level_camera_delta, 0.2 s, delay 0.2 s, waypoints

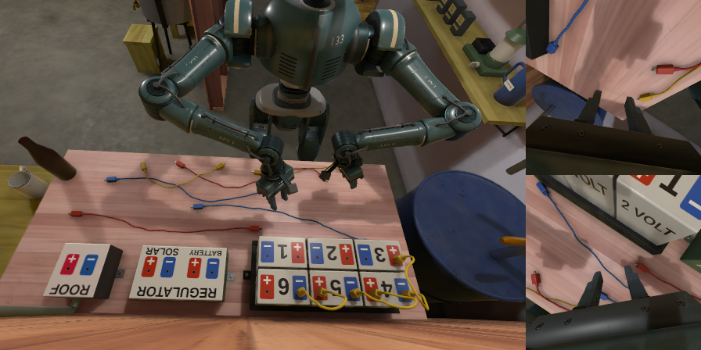R 92 687 297, 21 94 -27, -71 -4 -70, 39. L 348 717 398, 41 91 -5, -30 19 94, 43. Base. Camera 836, 5 87 49, 100 -6 0

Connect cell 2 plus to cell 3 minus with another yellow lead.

R490540560509492506500 L520530570517519475500 B500500500
